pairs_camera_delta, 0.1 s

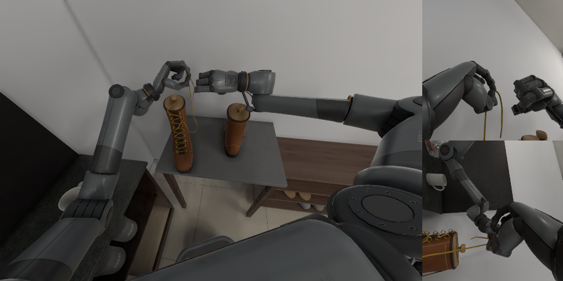R -43 -185 504, -81 -10 57, -58 13 -80, 4, tips 17 32 108, 25 60 109, 6 44 75, -13 40 67. L -74 -232 506, 96 -5 28, -4 96 27, 0, tips 17 -40 108, 24 -50 109, 6 -45 65, -13 -42 58. Base. Camera 629, 0 -65 -76

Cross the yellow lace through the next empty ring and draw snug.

R: grip=+1 thumb thumb_x=+0 thumb_y=+0 thumb_z=+0 index index_x=+0 index_y=+0 index_z=+0 middle middle_x=+0 middle_y=+0 middle_z=+0 ring ring_x=+0 ring_y=+1 ring_z=+0 | L: position x=+0 y=+0 z=+0 grip=+1 thumb thumb_x=+1 thumb_y=-5 thumb_z=-2 index index_x=+0 index_y=+5 index_z=-3 middle middle_x=+0 middle_y=+0 middle_z=+0 ring ring_x=+0 ring_y=+1 ring_z=+1 | base forward=+0 left=+0 turn_left=+0.0
